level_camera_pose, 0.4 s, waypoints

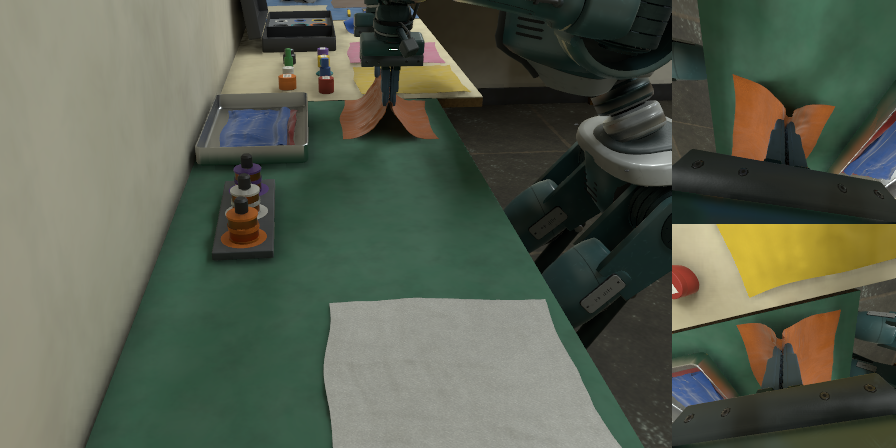R 90 377 1479, 0 98 -18, 100 1 4, 2. L 94 376 1275, -2 99 17, -100 -1 -4, 2. Base. Camera 449, -1 45 89, 100 1 0
R522594620500598482600501504002 L524594569498599517400499496002 B500500500

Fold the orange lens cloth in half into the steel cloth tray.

R522584620502598482600499504000 L523584569499599517400500495000
